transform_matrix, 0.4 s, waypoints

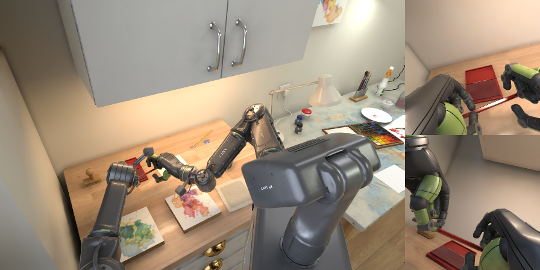R 467 -342 91, 76 -4 -64, 58 -39 71, 15, tips 17 26 106, 17 68 107, 6 44 74, -10 40 66, -21 39 60. L 503 -281 93, -17 -33 -93, -85 53 -4, 0, tips 18 -35 106, 19 -52 108, 6 -44 66, -10 -42 59, -21 -41 54. Camera 149 272 774, 16 -78 -60, -97 -23 4
right matrix: 0.275 0.583 0.765 0.467 0.921 -0.389 -0.035 -0.342 0.277 0.714 -0.643 0.091; gripper: 0.015; thumb: 0.017 0.026 0.106; index: 0.017 0.068 0.107; middle: 0.006 0.044 0.074; ring: -0.010 0.040 0.066; little: -0.021 0.039 0.060
left matrix: -0.506 -0.846 -0.167 0.503 -0.778 0.531 -0.335 -0.281 0.372 -0.039 -0.927 0.093; gripper: 0.000; thumb: 0.018 -0.035 0.106; index: 0.019 -0.052 0.108; middle: 0.006 -0.044 0.066; ring: -0.010 -0.042 0.059; little: -0.021 -0.041 0.054

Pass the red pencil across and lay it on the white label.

right matrix: 0.276 0.583 0.764 0.467 0.920 -0.389 -0.036 -0.343 0.277 0.713 -0.644 0.088; gripper: 0.007; thumb: 0.018 0.030 0.106; index: 0.018 0.060 0.108
left matrix: -0.506 -0.846 -0.167 0.503 -0.778 0.531 -0.334 -0.281 0.372 -0.039 -0.927 0.093; thumb: 0.018 -0.038 0.105; index: 0.019 -0.049 0.106; middle: 0.006 -0.044 0.067
